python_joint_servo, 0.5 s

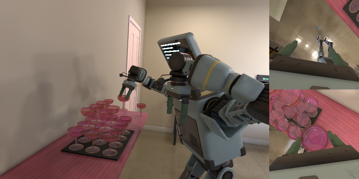R joints 123 71 -76 124 95 -89 36, 436 -301 224, 41 14 -90, 33 -94 0, 88. L joints 157 67 -102 121 -56 108 -122, 325 317 272, 0 0 -100, 0 -100 0, 110. Torso joints 468. Base. Camera 641 947 465, -22 -96 -14, -98 21 6
right.servo_j([2.145, 1.231, -1.329, 2.163, 1.650, -1.553, 0.621])
right.gripper.move(0.088)
left.servo_j([2.738, 1.168, -1.782, 2.116, -0.985, 1.880, -2.134])
left.gripper.move(0.110)
torso.move(0.468)
base.move(0.000, 0.000, 0.000)

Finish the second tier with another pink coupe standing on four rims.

right.servo_j([2.153, 0.861, -1.371, 2.036, 1.555, -1.546, 0.847])
right.gripper.move(0.082)
left.servo_j([2.739, 1.169, -1.781, 2.116, -0.984, 1.880, -2.135])
